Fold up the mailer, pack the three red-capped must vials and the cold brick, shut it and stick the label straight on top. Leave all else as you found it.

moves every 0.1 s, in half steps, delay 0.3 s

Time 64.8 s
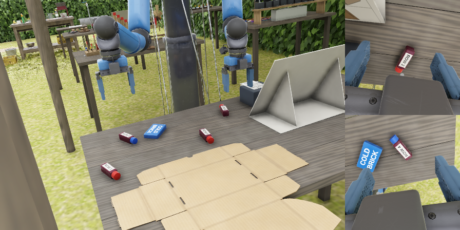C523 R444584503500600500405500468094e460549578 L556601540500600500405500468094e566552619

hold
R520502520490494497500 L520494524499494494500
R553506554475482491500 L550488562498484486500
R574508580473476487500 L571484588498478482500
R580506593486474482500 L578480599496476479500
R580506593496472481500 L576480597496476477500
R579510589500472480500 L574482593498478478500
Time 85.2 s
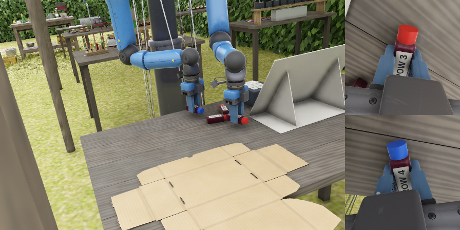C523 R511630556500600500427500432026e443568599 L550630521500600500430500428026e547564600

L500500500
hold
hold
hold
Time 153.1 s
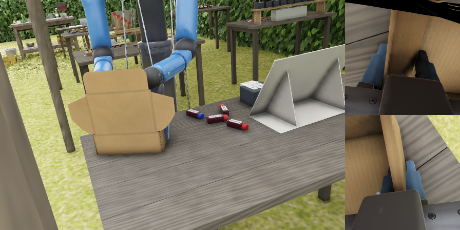C523 R420631506496592461400499510013e411567607 L476631503500600496401501510040e508565579

L510502499500500500490
L510498499498500500490
L506494499498500502490
L502496498498500500490
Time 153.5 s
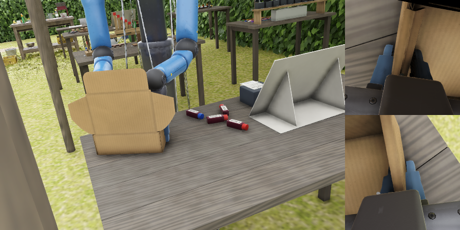C523 R421631505496592460400500509013e411567607 L478632503499600495401500510026e509565580

L502498498498500498491
L500500500500500500491
hold
hold
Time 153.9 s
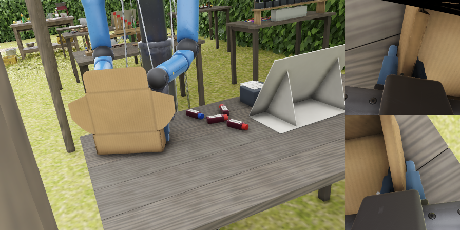C523 R421630505496591459400500509013e411567608 L479632503499600493401500510016e510565581

L498498500
hold
hold
hold
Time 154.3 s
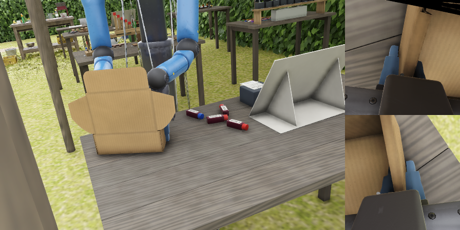C523 R421630505496591459400500509013e411567608 L480632503499600493400500510014e510565581

hold
hold
hold
L496500500496502502509
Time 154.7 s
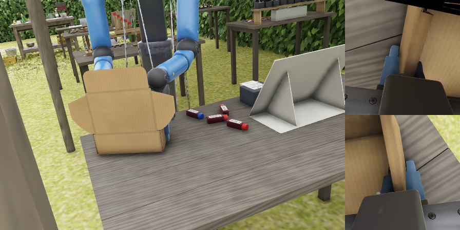C523 R421630505496591459400500509013e411567608 L480632503499600493401500510013e510565581

L496500498490502503500
L495496493475500503490
L493492487461500504509
L495492487457502505500
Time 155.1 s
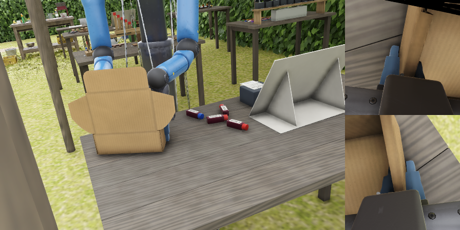C523 R421630505496591459400500509013e411567608 L480632503499600492401500510013e510565582

L495492487459502506500
L495502489467502505500
L495520491477502504500
L496534496
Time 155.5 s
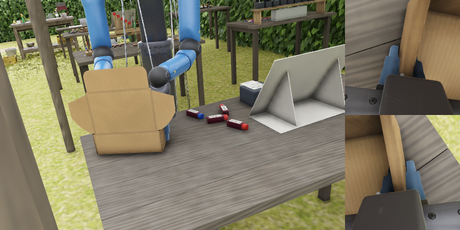C523 R421630505496590457400500509013e411567609 L480631501497595469400500510013e514567593

L498542500
L500540504
L500540504
L502540504
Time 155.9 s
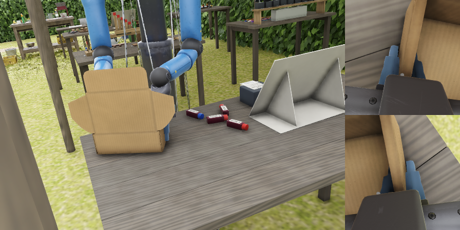C523 R420631506496592461401500510013e411567606 L479631499496592461401500511015e515567594

hold
hold
R503498494492498499513 L501518506492498501512
R500496498492500499518 L501498506492498501517
